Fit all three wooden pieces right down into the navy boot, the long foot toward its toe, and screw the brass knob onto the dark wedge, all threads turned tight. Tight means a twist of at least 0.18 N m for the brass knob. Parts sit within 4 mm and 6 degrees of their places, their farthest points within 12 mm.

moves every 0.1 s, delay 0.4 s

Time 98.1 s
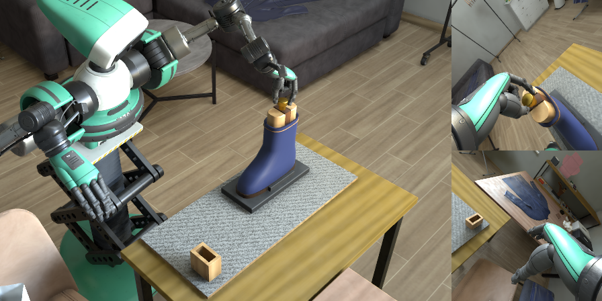C539 R421717473500600500581500441096t515488623i521606624m504606625r487607622l472604602e335720498 L540732597500600500417500445007t501469624i532438626m507456569r490459562l479459556e501695667

Lt518507499i484494499
Lt511500499i489501499
Lt505493499i496507499
Lt501488498i500512498
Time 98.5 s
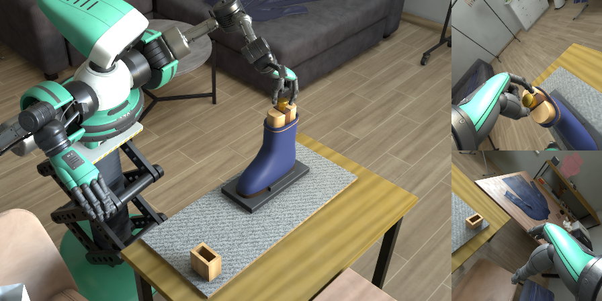C539 R421717473500600500581500441096t515488623i521606624m504606625r487607622l472604602e335720498 L540732597500600500417500445015t503474625i528432626m507456569r490459562l479459556e501695667

Lt498489498i502513498
hold
hold
Lt497490498i502512497
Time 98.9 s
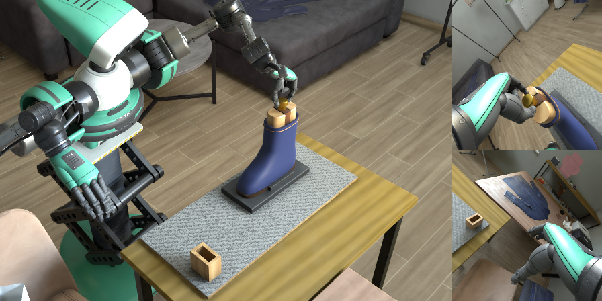C539 R421717473500600500581500441096t515488623i521606624m504606625r487607622l472604602e335720498 L540732597500600500417500445016t517475624i515430625m507456569r490459562l479459556e501695667

Li503512497
Lt496490498i504512497
Lt496489498
Lt495489498i503512497
hold
Lt495500500i502502500
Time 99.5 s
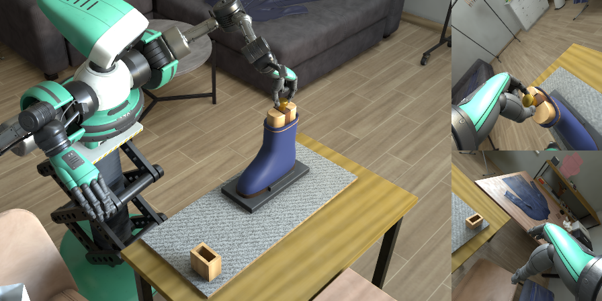C539 R421717473500600500581500441096t515488623i521606624m504606625r487607622l472604602e335720498 L540732597500600500417500445015t516474624i517432626m507456569r490459562l479459556e501695667

Lt495502500i502499500
Lt494504499i502497499
Lt497503499i501498499
Lt502503500i498498500
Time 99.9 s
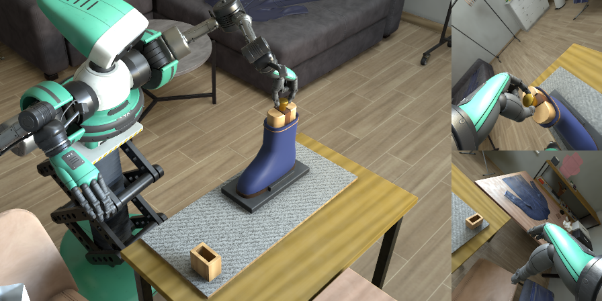C539 R421717473500600500581500441096t515488623i521606624m504606625r487607622l472604602e335720498 L540732597500600500417500445015t515474625i520432626m507456569r490459562l479459556e501695667

L500499500t506502500i495499500
Lt507501500i493499500
Lt506499500i495502500
Lt503495499i498506499
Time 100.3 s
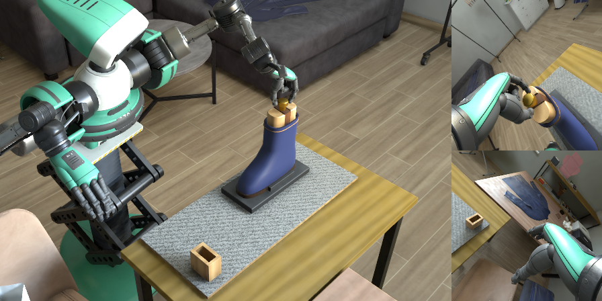C539 R421717473500600500581500441096t515488623i521606624m504606625r487607622l472604602e335720498 L540732597500600500417500445020t510477624i522429625m507456569r490459562l479459556e501695667

Lt501489499i501511499
Lt500487498i501513498
Lt497490499
Li502512497
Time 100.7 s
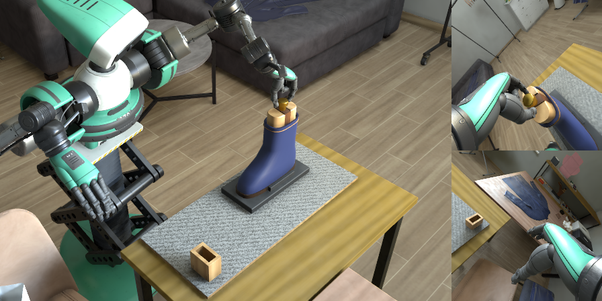C539 R421717473500600500581500441096t515488623i521606624m504606625r487607622l472604602e335720498 L540732597500600500417500445021t518478624i515429625m507456569r490459562l479459556e501695667

Lt497491498
Li503512497
hold
Lt497490497i503512497
Lt496490497
Li503512497
Lt496490498
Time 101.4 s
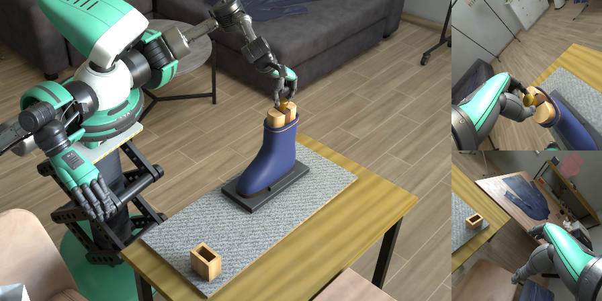C539 R421717473500600500581500441096t515488623i521606624m504606625r487607622l472604602e335720498 L540732597500600500417500445015t517474624i516431626m507456569r490459562l479459556e501695667

Lt496501500i501500500
Lt496504500i501497500
Lt496505500
Lt499504500i500498500
Lt503502500i498499500
